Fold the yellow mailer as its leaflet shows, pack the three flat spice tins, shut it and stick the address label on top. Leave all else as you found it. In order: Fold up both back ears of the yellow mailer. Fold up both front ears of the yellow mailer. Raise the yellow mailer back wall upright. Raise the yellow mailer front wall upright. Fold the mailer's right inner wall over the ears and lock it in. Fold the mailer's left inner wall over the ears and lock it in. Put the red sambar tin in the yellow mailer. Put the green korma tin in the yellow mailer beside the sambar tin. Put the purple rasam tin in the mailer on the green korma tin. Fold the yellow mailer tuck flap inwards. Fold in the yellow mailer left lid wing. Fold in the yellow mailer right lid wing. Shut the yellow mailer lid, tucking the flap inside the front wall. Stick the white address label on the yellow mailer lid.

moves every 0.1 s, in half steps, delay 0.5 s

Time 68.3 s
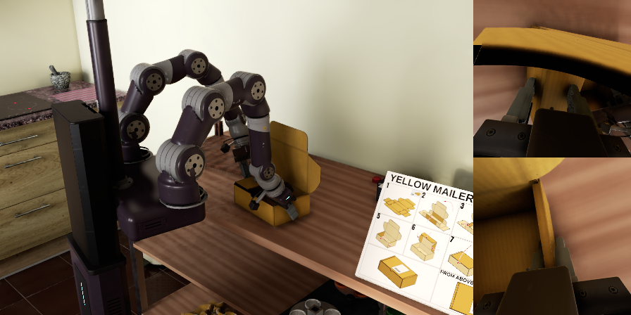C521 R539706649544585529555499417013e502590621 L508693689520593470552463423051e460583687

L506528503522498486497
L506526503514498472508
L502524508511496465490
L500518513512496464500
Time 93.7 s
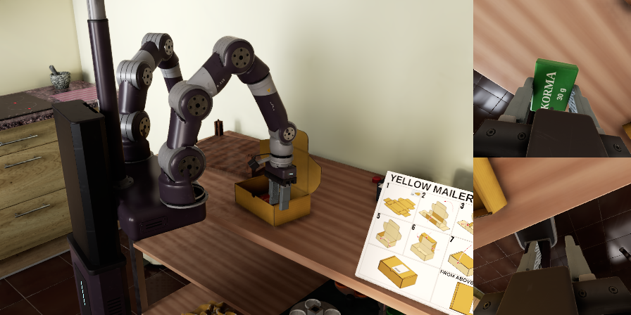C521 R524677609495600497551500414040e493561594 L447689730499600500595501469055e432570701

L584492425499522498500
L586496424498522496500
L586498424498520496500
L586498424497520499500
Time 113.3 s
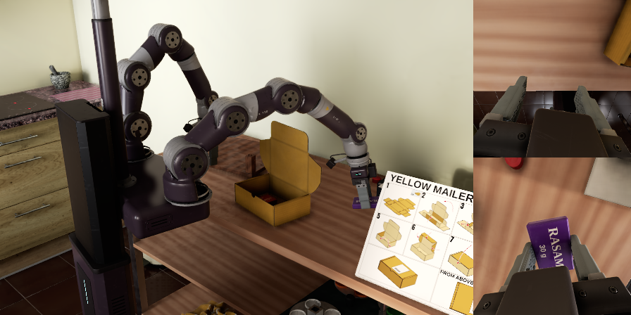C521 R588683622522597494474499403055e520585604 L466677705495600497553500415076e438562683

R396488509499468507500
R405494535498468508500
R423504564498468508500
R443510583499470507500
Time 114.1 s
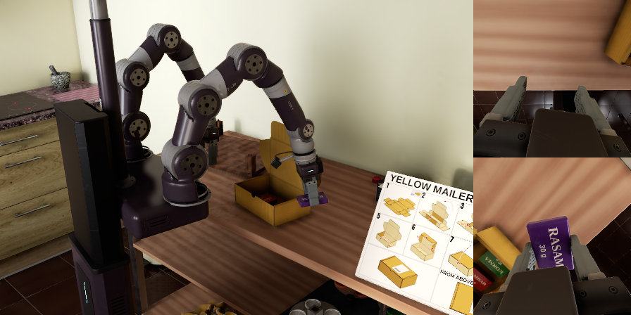C521 R548677620517599500514498401055e500566601 L465677705495600497553500415076e438562683

R457512596501472506500
R460512590500474504500
R474508557502484504500
R489502522
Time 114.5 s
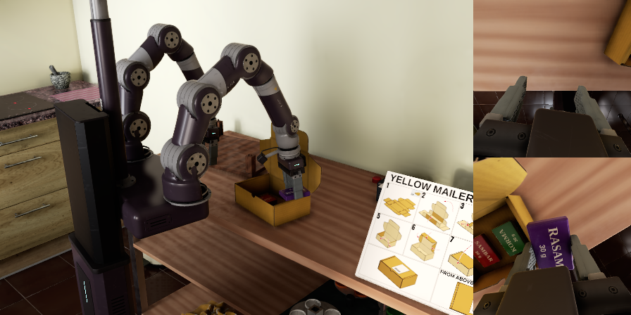C521 R538680638512599502534498406055e497568611 L466677705495600497553500415076e438562683

R497498504503498501500
hold
hold
R499498498
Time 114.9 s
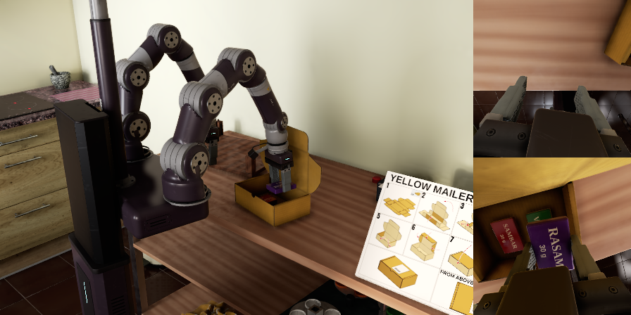C521 R528683660508600504553499415055e494574623 L466677705495600497553500415076e438562683

hold
R501498497
hold
hold
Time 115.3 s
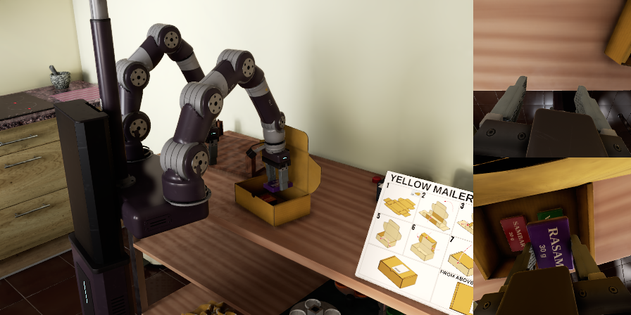C521 R528684661507600505554500416055e494574624 L466677705495600497553500415076e438562683

hold
R499522498
R497548499
R496562500
R496560502
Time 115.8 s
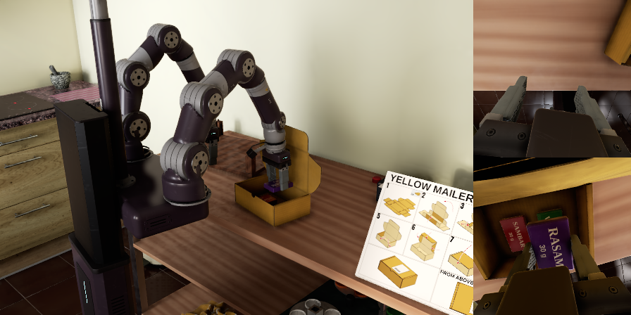C521 R528684661507600505554500416055e495574623 L466677705495600497553500415076e438562683

R498554501
R497544499
R497532499
R499522498
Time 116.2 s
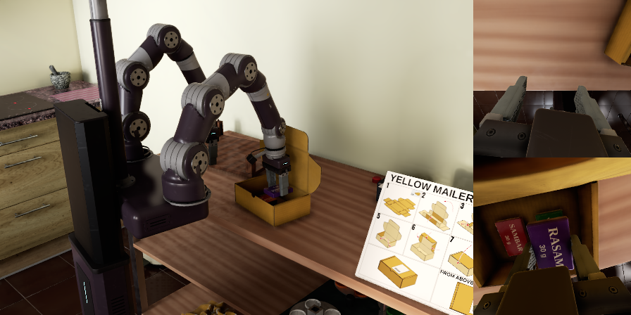C521 R528690661507600505554500416055e496577625 L466677705495600497553500415076e438562683

R499510498
hold
hold
R499500498500500500521 L499498498500500500460
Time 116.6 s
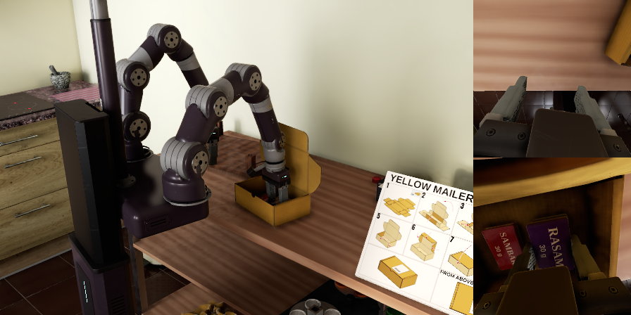C521 R527702662507600505554500416055e499586630 L466677705495600497553500415076e438562683

L499498498500500500460
R499500498 L499498498500500500460
L499498498500500500463
hold
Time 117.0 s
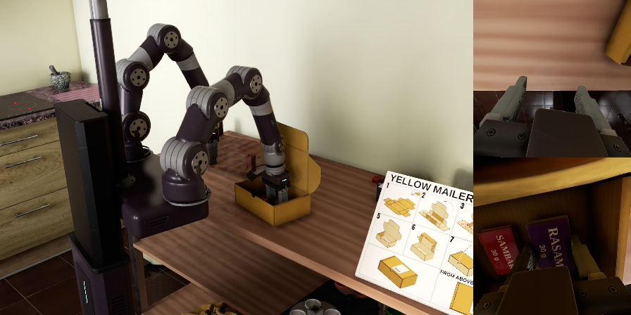C521 R527703662507600505554500416055e500587631 L466677705495600497553500415076e438562683

hold
R499492498
R499460498
R499426498
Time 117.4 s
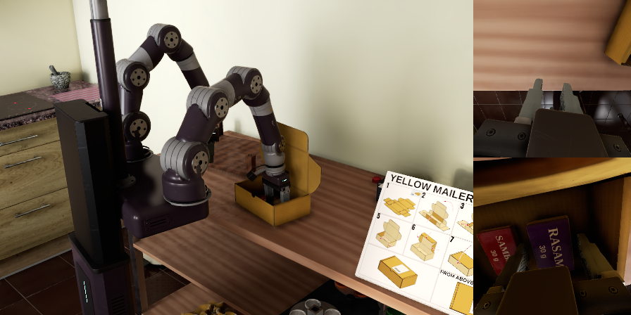C521 R527704662507600505554500416076e500588631 L466677705495600497553500415000e438562683

R498408492500504500500
R498408480502510504500
R501420461507520508500
R501432443508530511500 L505500493499500498500
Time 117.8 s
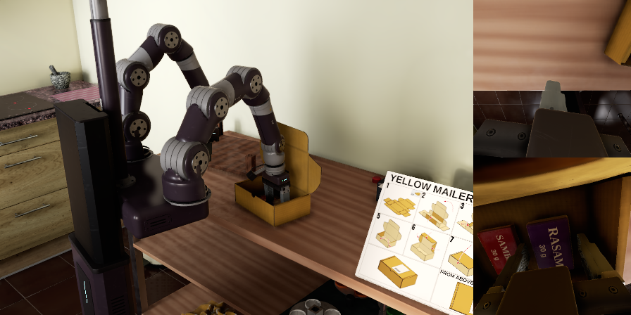C521 R528701662507600505555500416076e499585630 L466677705495600496553500415000e438562683

R502436433509536513500 L530508468493500488500
R501438431509536513500 L557514442488500477500
R502438433509536513500 L572518427485500472500
R501438431509536516500 L575518425482502471500
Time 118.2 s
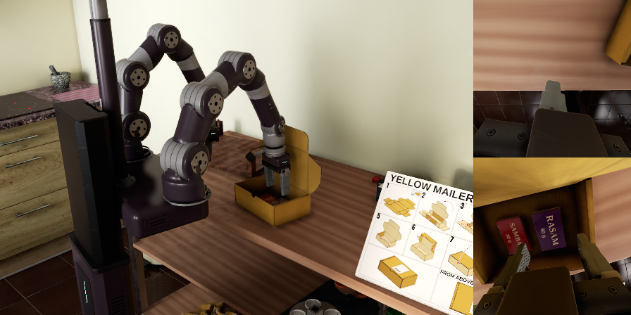C521 R527685659506600506551502414076e495575624 L465677705495600496553500415000e438562683

R502438433509536516500 L575516425482502471500
R502438433509536513500 L576516427482500471500
R502438433509536513500 L576516427481500469500
R504438436509536513500 L569514431482500471500
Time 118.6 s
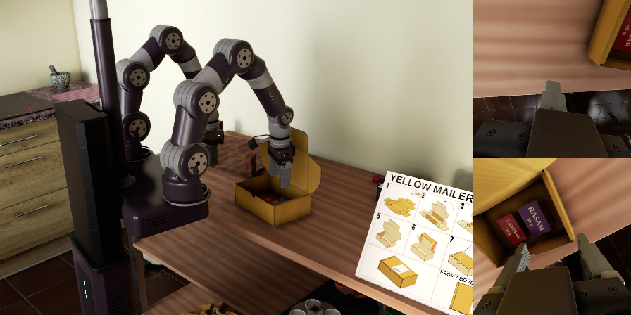C521 R528672646500599513527512405076e493564610 L474679697505599491553489416000e440563683

R506442451509534513500 L544506456489500479500
R509448470509534516500
R517454498509536516500
R523462526509536513500
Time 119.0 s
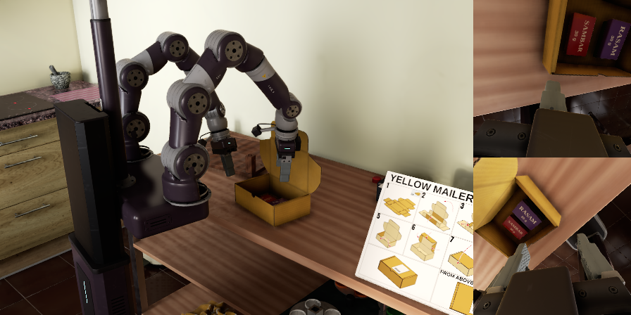C521 R529659632495598521501521402076e488557597 L489684682524595479548470418000e444568679

R529470553509536513500
R530476572509534513500
R533478582511534512500
R532478585511536512500
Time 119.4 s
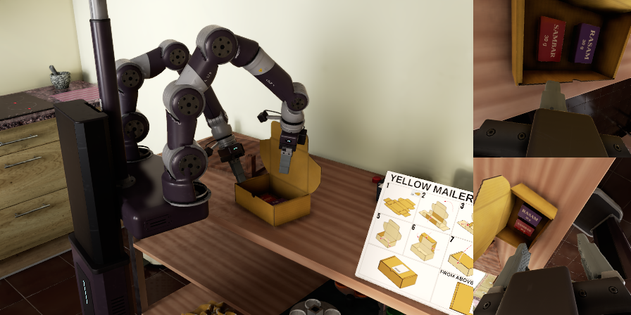C521 R531647623491595530474527407076e483553589 L497685674534590473544459420000e445574676

R533476587511536512500
R533476587511536512500
R535478586512536509500
R534480579512534509500 L499498498
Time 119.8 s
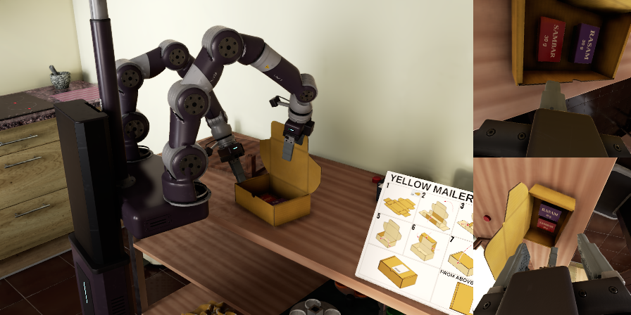C521 R537642635491592538449529419076e486554591 L497685674535590473544459420000e445574676

R520486550508522507500
R507494521
hold
hold
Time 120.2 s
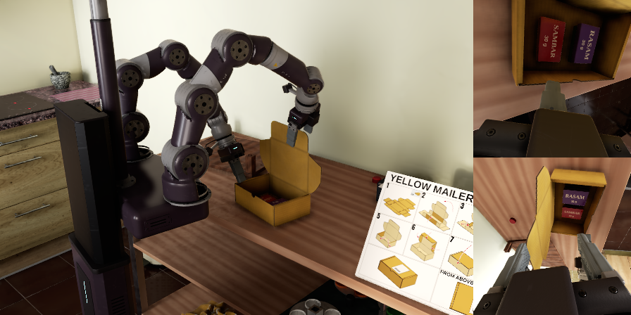C521 R546637655494588548425528440076e493557598 L497685674535590473544459420000e444574676

hold
R499498498
hold
hold
